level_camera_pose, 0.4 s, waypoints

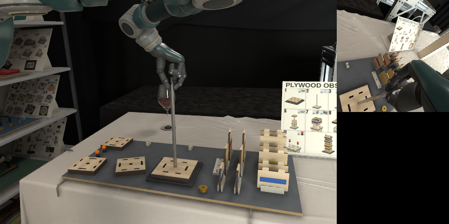R 0 171 861, -1 100 0, 94 1 34, 2, tips 14 36 123, 23 49 124, 5 57 126, -9 41 57, -22 41 51. Base. Camera 498, -1 29 96, 100 5 0
R500543465499600500594501534002t500500500i500500500m500500500r500500500l500500500 B500500500

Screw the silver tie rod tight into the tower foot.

R500543465499600500546501589009t500497500i501504500m499503500l500499500
